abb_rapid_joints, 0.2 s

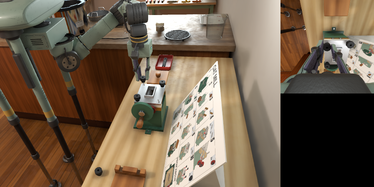R joints -34 117 72 101 -120 -100 -157, 632 -178 185, 0 0 -100, 99 -12 0, 23. Torso joints 619. Base. Camera 750 -908 645, -15 79 -60, 99 12 -9
MoveAbsJ [-34.4,117.0,72.2,101.4,-120.3,-100.2,-156.9], vmax, fine, tool0;
g_MoveTo 22.9;
Set_torso [618.6];
Set_base [0.0,0.0,0.0];

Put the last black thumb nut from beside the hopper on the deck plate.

MoveAbsJ [-34.4,116.9,72.4,101.6,-120.2,-100.1,-156.8], vmax, fine, tool0;
g_MoveTo 14.8;
